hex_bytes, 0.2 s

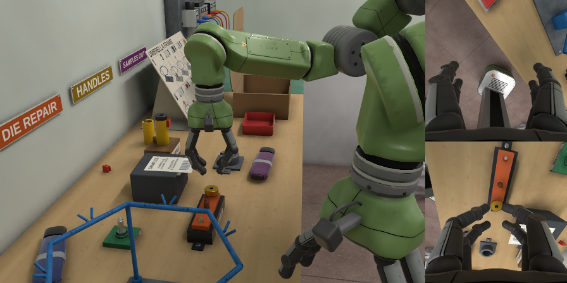R -13 404 800, -1 100 -1, -100 -1 0, 20, tips 18 -18 146, 18 18 146, -18 19 147, -18 -19 147. L 140 344 344, -10 100 1, -62 -7 78, 126, tips 18 74 147, 18 -74 147, -18 -74 147, -18 74 147. Base. Camera 522, -1 40 92, 100 3 0

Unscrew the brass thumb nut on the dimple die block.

7FF7FB88D8097E381CD6B800800800800800800800800800800800800800800800800800800000800800800800800800800800800800800800800800800
